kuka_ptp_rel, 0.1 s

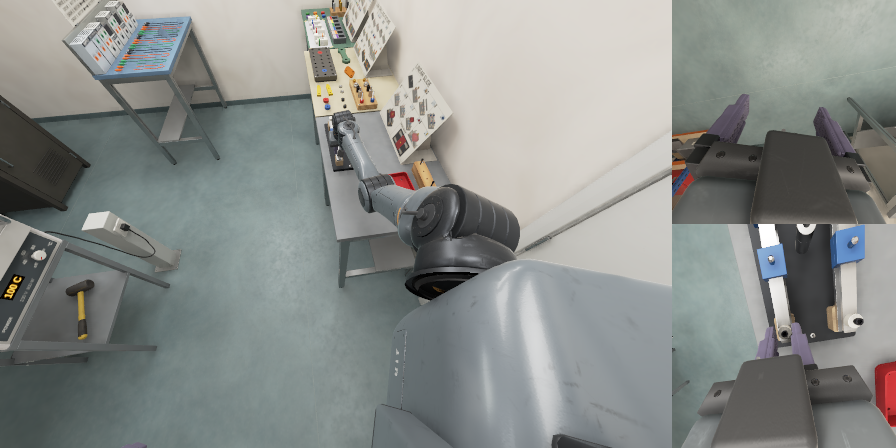R joints 20 37 55 50 0 -71 6, 338 -859 948, 12 -32 -94, -93 -37 0, 23. L joints 29 -2 14 75 -32 -106 20, 579 275 968, 0 0 -100, 0 -100 0, 94. Torso joints 557. Base. Head -77 60. Camera 175 -65 1673, 11 -49 -87, -98 -22 0

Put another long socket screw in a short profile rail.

R: PTP_REL {A1 -0.03, A2 -0.03, A3 0.03, A4 0.53, A5 0.00, A6 -0.49, A7 -0.01}
